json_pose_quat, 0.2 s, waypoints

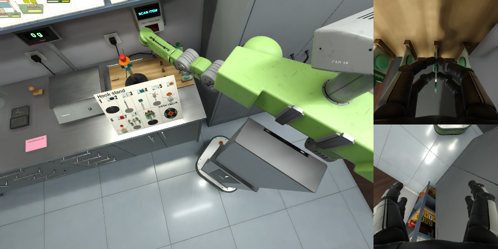R 579 -210 142, 0 0 -100, 0 100 0, 126, tips 18 -74 147, 18 74 147, -18 74 147, -18 -74 147. L 260 697 90, 45 -37 -81, 63 78 -1, 0, tips 18 8 145, 18 -7 145, -18 -7 147, -18 9 146. Base. Camera -322 165 1032, 24 20 -95, 58 -81 -2
{"right": {"position": [0.579, -0.210, 0.142], "rotation": [0.001, 0.000, -1.000, 0.000], "gripper": 0.126, "thumb": [0.018, -0.074, 0.147], "index": [0.018, 0.074, 0.147], "middle": [-0.018, 0.074, 0.147], "ring": [-0.018, -0.074, 0.147]}, "left": {"position": [0.260, 0.697, 0.090], "rotation": [0.291, 0.316, 0.897, -0.106], "gripper": 0.000, "thumb": [0.018, 0.008, 0.145], "index": [0.018, -0.007, 0.145], "middle": [-0.018, -0.007, 0.147], "ring": [-0.018, 0.009, 0.146]}, "base": [0.000, 0.000, 0.000]}

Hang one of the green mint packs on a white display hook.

{"left": {"position": [0.260, 0.696, 0.104], "thumb": [0.018, -0.007, 0.137], "index": [0.018, 0.014, 0.133], "middle": [-0.018, 0.019, 0.132], "ring": [-0.018, -0.017, 0.132]}}
